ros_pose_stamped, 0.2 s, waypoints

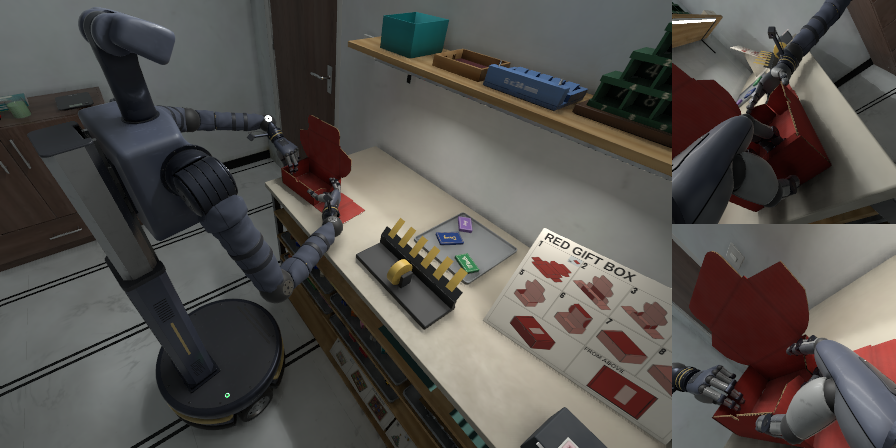R 540 -58 65, 4 99 -10, 100 -4 9, 96, tips 22 7 125, 22 114 121, 16 127 120, -11 46 106, -19 34 61. L 560 144 45, 2 -30 -95, 5 95 -30, 20, tips 15 -30 125, 23 -65 125, 6 -65 126, -10 -40 65, -22 -39 59. Base. Camera -147 -823 807, 53 52 -67, 71 -70 2
right_pose: {position: {x: 0.5403, y: -0.0583, z: 0.0654}, orientation: {x: -0.514, y: -0.536, z: -0.503, w: 0.441}}
right_gripper: {position: 0.0960}
right_thumb: {thumb_x: 0.0216, thumb_y: 0.0071, thumb_z: 0.1247}
right_index: {index_x: 0.0221, index_y: 0.1138, index_z: 0.1207}
right_middle: {middle_x: 0.0155, middle_y: 0.1266, middle_z: 0.1201}
right_ring: {ring_x: -0.0111, ring_y: 0.0456, ring_z: 0.1055}
right_little: {little_x: -0.0187, little_y: 0.0339, little_z: 0.0606}
left_pose: {position: {x: 0.5598, y: 0.1442, z: 0.0451}, orientation: {x: 0.023, y: 0.988, z: -0.150, w: 0.016}}
left_gripper: {position: 0.0201}
left_thumb: {thumb_x: 0.0150, thumb_y: -0.0297, thumb_z: 0.1246}
left_index: {index_x: 0.0235, index_y: -0.0647, index_z: 0.1255}
left_middle: {middle_x: 0.0059, middle_y: -0.0648, middle_z: 0.1256}
left_ring: {ring_x: -0.0102, ring_y: -0.0404, ring_z: 0.0645}
left_little: {little_x: -0.0217, little_y: -0.0388, little_z: 0.0593}
base: {forward: 0.0000, left: 0.0000, turn_left: 0.000}

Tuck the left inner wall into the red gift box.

right_pose: {position: {x: 0.5432, y: -0.0587, z: 0.0575}, orientation: {x: -0.522, y: -0.527, z: -0.495, w: 0.452}}
right_gripper: {position: 0.0836}
right_thumb: {thumb_x: 0.0217, thumb_y: 0.0106, thumb_z: 0.1248}
right_index: {index_x: 0.0218, index_y: 0.1144, index_z: 0.1204}
right_middle: {middle_x: 0.0060, middle_y: 0.1241, middle_z: 0.1220}
right_ring: {ring_x: -0.0112, ring_y: 0.0455, ring_z: 0.1051}
right_little: {little_x: -0.0191, little_y: 0.0342, little_z: 0.0608}
left_pose: {position: {x: 0.5590, y: 0.1435, z: 0.0323}, orientation: {x: 0.025, y: 0.991, z: -0.132, w: -0.003}}
left_gripper: {position: 0.0113}
left_thumb: {thumb_x: 0.0150, thumb_y: -0.0344, thumb_z: 0.1247}
left_index: {index_x: 0.0235, index_y: -0.0598, index_z: 0.1255}
left_middle: {middle_x: 0.0059, middle_y: -0.0589, middle_z: 0.1256}
left_ring: {ring_x: -0.0101, ring_y: -0.0403, ring_z: 0.0663}
left_little: {little_x: -0.0214, little_y: -0.0390, little_z: 0.0589}
